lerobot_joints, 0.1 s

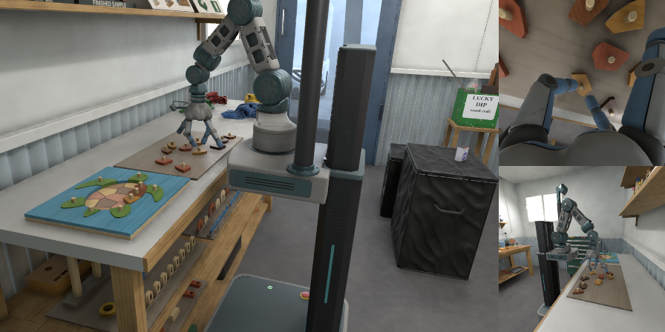R joints 73 -67 17 130 0 32 110, 405 -186 860, 0 1 -100, -43 -90 -1, 26, tips 0 -23 157, 124 0 138, 0 22 158, -124 0 138. Torso joints 592. Base. Camera -183 1101 1309, 26 -89 -36, -96 -29 3
{"j1.pos": 72.6, "j2.pos": -66.9, "j3.pos": 17.2, "j4.pos": 130.3, "j5.pos": -0.3, "j6.pos": 32.5, "j7.pos": 109.9, "grip.pos": 16, "thumb_x.pos": 0.0, "thumb_y.pos": -22.8, "thumb_z.pos": 157.3, "index_x.pos": 123.8, "index_y.pos": 0.0, "index_z.pos": 138.3, "middle_x.pos": 0.0, "middle_y.pos": 22.4, "middle_z.pos": 157.5, "ring_x.pos": -124.1, "ring_y.pos": 0.0, "ring_z.pos": 138.0, "t1.pos": 592.2, "forward.pos": 0.0, "left.pos": 0.0, "turn_left.pos": 0.0}

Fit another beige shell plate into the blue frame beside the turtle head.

{"j1.pos": 72.5, "j2.pos": -67.0, "j3.pos": 17.5, "j4.pos": 130.6, "j5.pos": -0.2, "j6.pos": 31.7, "j7.pos": 109.9, "grip.pos": 16, "thumb_x.pos": 0.0, "thumb_y.pos": -22.2, "thumb_z.pos": 157.6, "index_x.pos": 123.3, "index_y.pos": 0.0, "index_z.pos": 138.9, "middle_x.pos": 0.0, "middle_y.pos": 22.3, "middle_z.pos": 157.6, "ring_x.pos": -124.1, "ring_y.pos": 0.0, "ring_z.pos": 138.2, "t1.pos": 592.3, "forward.pos": 0.0, "left.pos": 0.0, "turn_left.pos": 0.0}
